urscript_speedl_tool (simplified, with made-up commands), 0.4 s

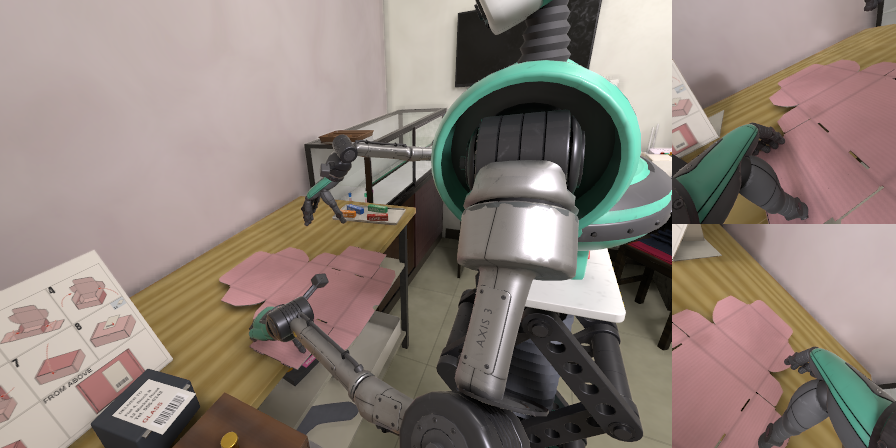R -75 390 891, 12 99 -5, -91 13 39, 96, tips 15 -12 123, 21 106 124, 4 107 125, -12 106 122, -27 102 103. L -177 541 591, 8 95 31, 79 13 -59, 89, tips 16 6 124, 21 -99 125, 4 -99 125, -13 -99 122, -28 -98 106. Base. Camera 563, -4 41 91, 99 10 0

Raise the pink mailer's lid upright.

right: speedl(in_tool([0.134, 0.075, -0.159, 0.02, -0.01, -0.12]), a=5)
right: rq_move(0)
right: set_thumb([0.000, 0.000, 0.000])
right: set_index([0.000, 0.000, 0.000])
right: set_middle([0.000, 0.000, 0.000])
right: set_ring([0.000, 0.000, 0.000])
right: set_little([0.000, 0.000, 0.000])
left: speedl(in_tool([0.003, 0.004, -0.010, 0.27, -0.02, 0.09]), a=5)
left: rq_move(23)
left: set_thumb([0.000, 0.000, 0.000])
left: set_index([0.000, 0.000, 0.000])
left: set_middle([0.000, 0.000, 0.000])
left: set_ring([0.000, 0.000, 0.000])
left: set_little([0.000, 0.000, 0.000])
set_base([0.000, 0.000, 0.000])
